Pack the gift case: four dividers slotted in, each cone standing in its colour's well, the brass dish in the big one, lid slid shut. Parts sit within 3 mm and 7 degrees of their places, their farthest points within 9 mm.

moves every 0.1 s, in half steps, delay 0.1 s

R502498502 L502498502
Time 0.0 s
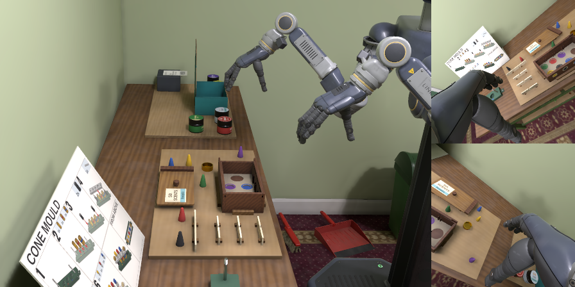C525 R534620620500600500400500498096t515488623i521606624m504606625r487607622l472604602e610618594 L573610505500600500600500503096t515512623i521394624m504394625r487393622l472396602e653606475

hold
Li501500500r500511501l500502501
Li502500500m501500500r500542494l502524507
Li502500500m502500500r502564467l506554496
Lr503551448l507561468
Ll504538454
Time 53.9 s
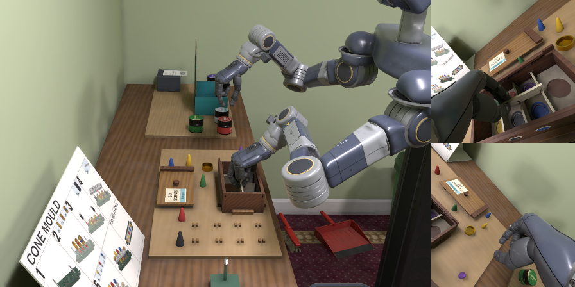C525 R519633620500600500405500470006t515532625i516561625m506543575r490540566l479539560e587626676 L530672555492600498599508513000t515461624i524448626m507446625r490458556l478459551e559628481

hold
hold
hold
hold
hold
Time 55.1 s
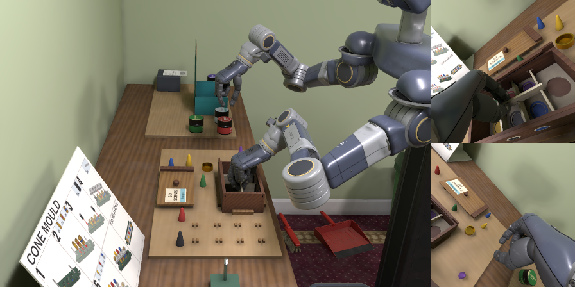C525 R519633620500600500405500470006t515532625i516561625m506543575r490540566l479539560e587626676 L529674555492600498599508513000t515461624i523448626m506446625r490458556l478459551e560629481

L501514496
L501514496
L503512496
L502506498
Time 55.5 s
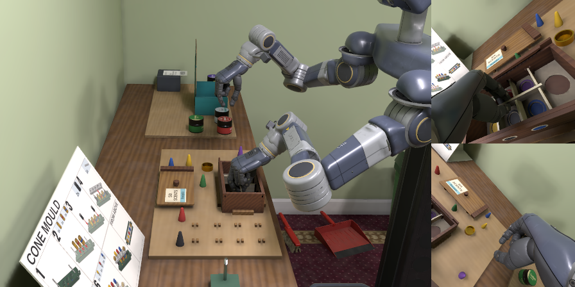C525 R519633620500600500405500470006t515532625i516561625m506543575r490540566l479539560e587626676 L529676555492600498599508513000t515461624i524448626m506446625r490458556l478459551e561630481

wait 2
Lt502491497i499505498m500504498
Lt501500500i500501500m500501500
Lt500502500i500498500m500498500
Lt500503500i500497500m500497500
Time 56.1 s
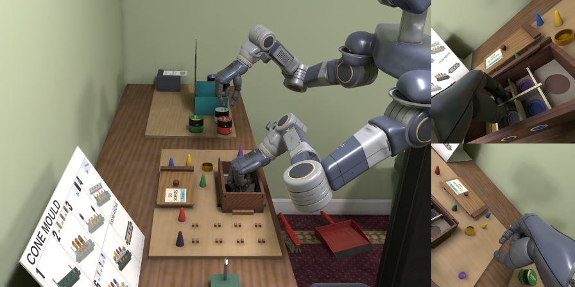C525 R519633620500600500405500470006t515532625i516561625m506543575r490540566l479539560e587626676 L529677555492600498599508513001t515462624i524447626m506446625r490458556l478459551e561630481

Lt500503500i500496500m500496500
L502498498t500506500i500491500m500494500r500501502l500501502
Lt500504500i500493500r500503503l500501504
Lr500502506l500501503
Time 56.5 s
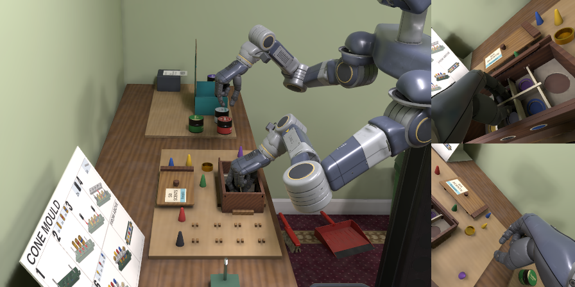C525 R519633620500600500405500470006t515532625i516561625m506543575r490540566l479539560e587626676 L530677555492600498599508513012t515467624i524441626m506440625r490458557l478459552e561630481

Lr500501504l501501505
hold
R496504497498498500500 L502490498r500500502l501501504
R487516492494494497500 L502474498500502502500r500500502l500500502
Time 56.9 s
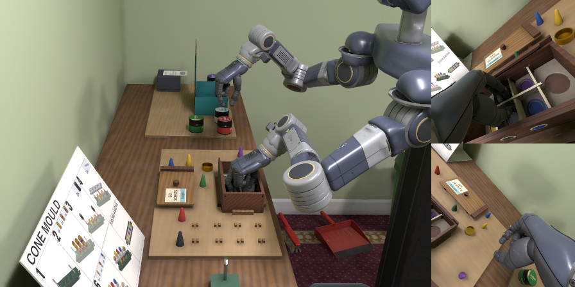C525 R519633620500600500405500470006t515532625i516561625m506543575r490540566l479539560e587626676 L529677555492600498599508513015t515468624i524438626m506438625r490460562l479460558e561630481

R478526488491490494500 L499460494500510500500r500500502e496474485
R470532487487486492500 L495452483500520498500r500500502l500500501e502462462
R463538482485482491500 L489450468498530498500r500500502
R455546478482478489500 L483454455498536498500
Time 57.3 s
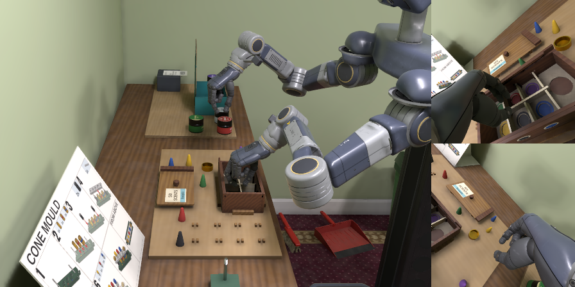C525 R514639617506599492408502461006t515532625i516561625m506543575r490540566l479539560e586629673 L528668553493600499600508503015t515468624i524438626m506438625r490460565l478461559e560625477

R451552476480476488500 L479460446500536498500
R449554477480476488500 L475466441501536496500
R449554477480478488500 L474472437499538496500e557468426
R449554477480478488500 L474476437498538498500e558468435
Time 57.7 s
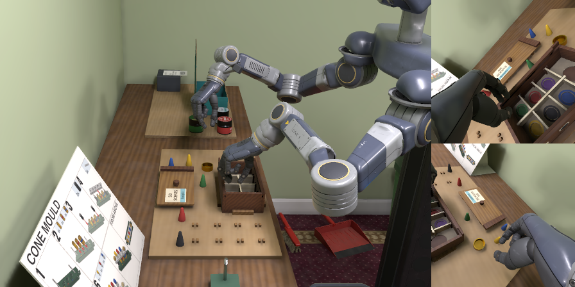C525 R503651612518596479417504445006t515532625i516561625m506543575r490540566l479539560e580634667 L523660541495600500597505475015t515468624i524438626m506438625r490460566l478461560e569618460

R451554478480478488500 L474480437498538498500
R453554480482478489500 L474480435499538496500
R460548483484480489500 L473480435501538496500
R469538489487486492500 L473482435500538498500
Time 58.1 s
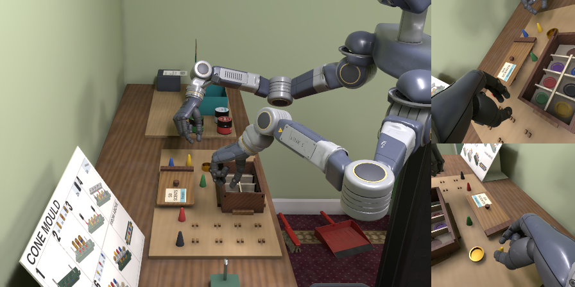C525 R492662607531590469428502431006t515532625i516561625m506543575r490540566l479539560e569634657 L517656527497600500586502449015t515468624i524438626m506438625r490460566l478461560e581612448

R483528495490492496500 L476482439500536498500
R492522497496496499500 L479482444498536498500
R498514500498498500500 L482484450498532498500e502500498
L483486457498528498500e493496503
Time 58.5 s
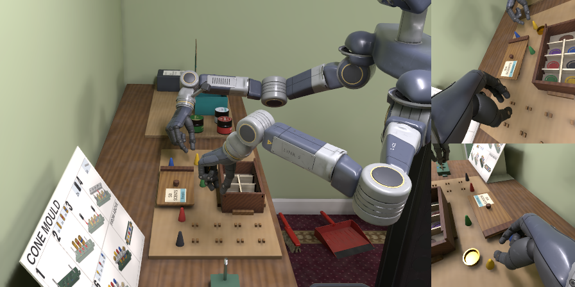C525 R489668605536587466432500427006t515532625i516561625m506543575r490540566l479539560e563632650 L511652514499600500570501428015t515468624i524438626m506438625r490460566l478461560e587612444

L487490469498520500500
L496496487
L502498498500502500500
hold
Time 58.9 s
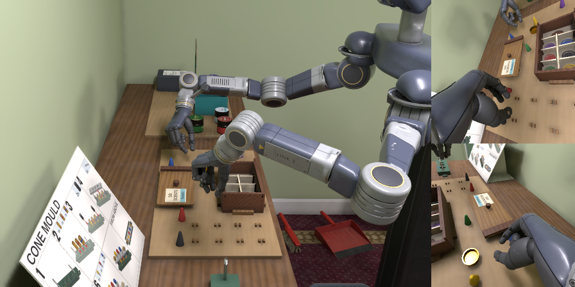C525 R489669605537587466432500426006t515532625i516561625m506543575r490540566l479539560e562632649 L509650508500600500561500421015t515468624i524438626m506438625r490460566l478461560e587612444

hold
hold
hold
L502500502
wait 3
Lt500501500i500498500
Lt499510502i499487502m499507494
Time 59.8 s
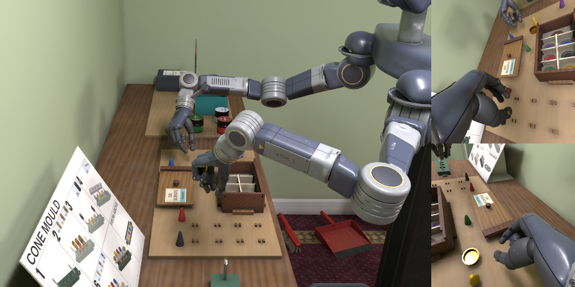C525 R489669605537587466432500427006t515532625i516561625m506543575r490540566l479539560e562632649 L509651509500600500561500421015t515468624i524438626m506438625r490460566l478461560e586612444

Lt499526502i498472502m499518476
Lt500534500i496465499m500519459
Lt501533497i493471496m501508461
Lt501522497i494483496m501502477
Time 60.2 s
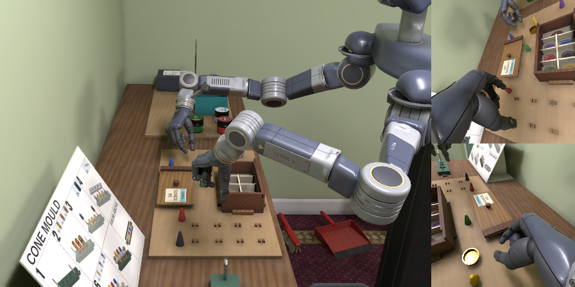C525 R489669605537587466432500427006t515532625i516561625m506543575r490540566l479539560e562632649 L509651509500600500561500421049t514496626i521406627m506458592r490460566l478461560e586612444

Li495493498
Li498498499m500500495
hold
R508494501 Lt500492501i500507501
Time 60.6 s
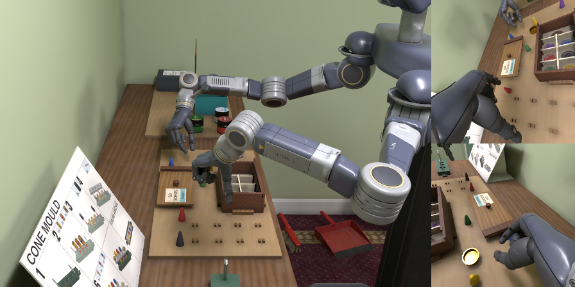C525 R489669605537587466432500427006t515532625i516561625m506543575r490540566l479539560e562632649 L509651509500600500561500421071t515512623i515395624m506457576r490460566l478461560e586612444

R517486505 Lt500484502i500516502
R529482509e518506523 Lt500485501i500517501
R538486513 Lt500488500i500513500
R546494516 Lt500489500i500511500
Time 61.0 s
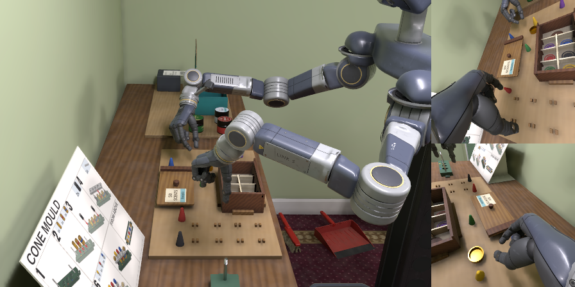C525 R493666606536587466432500427006t515532625i516561625m506543575r490540566l479539560e565633652 L509651509500600500561500421048t515497625i515411625m506457574r490460566l478461560e586612444

R554500519 Lt500487500i500513500
R552502519 Lt500488500i500512500
R540504515 Lt500490500i500512500
R525508508 Lt500491500i500512500
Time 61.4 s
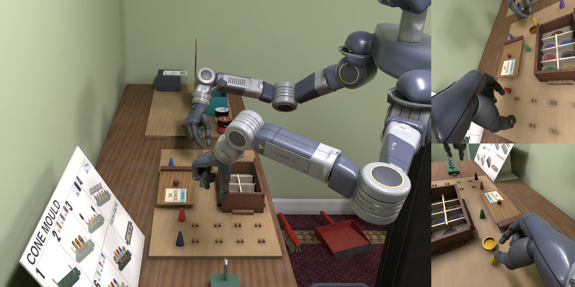C525 R503666610536587466432500427006t515532625i516561625m506543575r490540566l479539560e574639658 L509651509500600500561500421027t515483625i515426625m506457574r490460566l478461560e586612444

R511514504 Lt500491500i500510500
R506514501 Lt500490500i500506500
Lt500498499i500503499
Lt500493498i501510498m500500498r500499499l501500498
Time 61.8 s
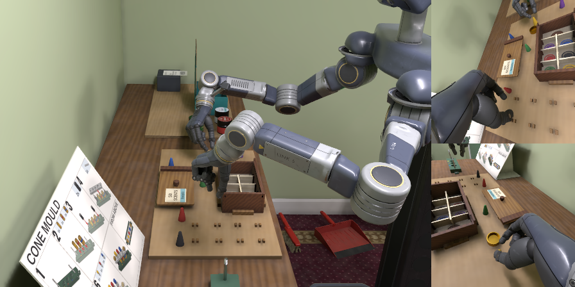C525 R505669611537587466432500427006t515532625i516561625m506543575r490540566l479539560e577642659 L509651509500600500561500421011t515472625i515437626m506457574r490460566l478461560e586612444

Lt500499500i500501500m500499500r500499500l501500500
Lt501492499i501506499m500500499r500500499l500500499
Lt501487497i502510497m500500497r500500497l500500498
R502504500 Lt499500500i500499500m500500501r500500501l500500501
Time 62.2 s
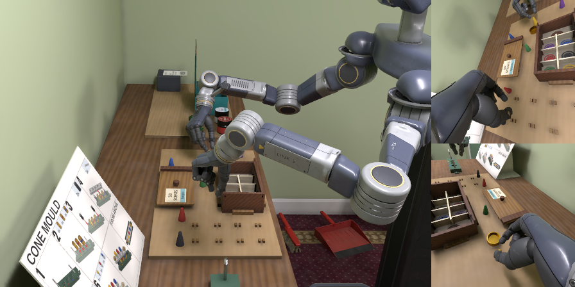C525 R505669611537587466432500427006t515532625i516561625m506543575r490540566l479539560e577642659 L509651509500600500561500421003t516467624i516442624m506456573r490460565l479461559e586612444

R500514500 Li499493502
R500520500502498500500 Lt499507502r500500502l500500502
R502520500e498498500 Li499495501
R502516500500500500500
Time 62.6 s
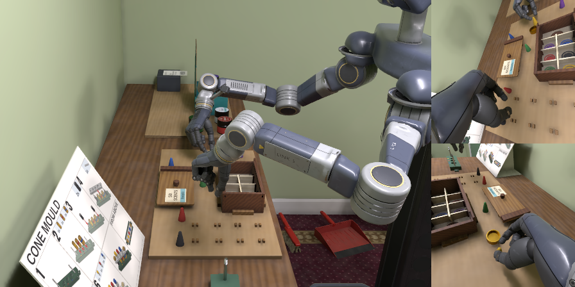C525 R505672611537587467433500426006t515532625i516561625m506543575r490540566l479539560e577642658 L509651509500600500561500421006t515468624i516439626m506456574r490460566l479461560e586612444

R502510500
hold
hold
R502500500
hold
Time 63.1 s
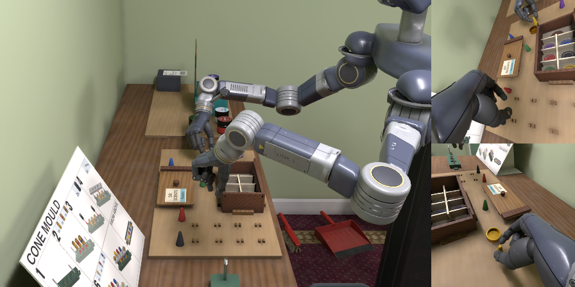C525 R505674611537587467433500426006t515532625i516561625m506543575r490540566l479539560e577643658 L509651509500600500561500421007t515469624i516438625m506456574r490460566l479461560e586612444

hold
Rt500506500i500497501
hold
Rt499506499i500496500
Rt500506500i501493500
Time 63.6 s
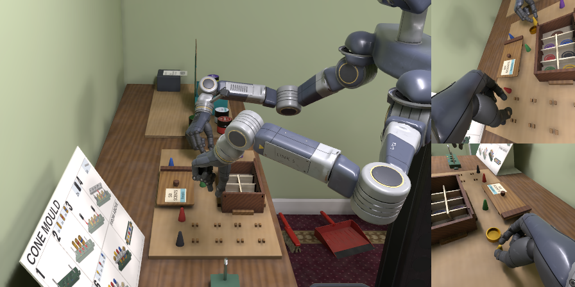C525 R505674611537587467433500426001t515536625i516560626m506543575r490540566l479539560e577643658 L509651509500600500561500421007t515469624i516438625m506456574r490460566l479461560e586612444

Rt500502499i500496499
Rt501506498i501493497m500500498r500501498l500500498
R502496500t501507497m500500497r500500497l501500497
R502488500t501509498i501493498m500500497r500500497
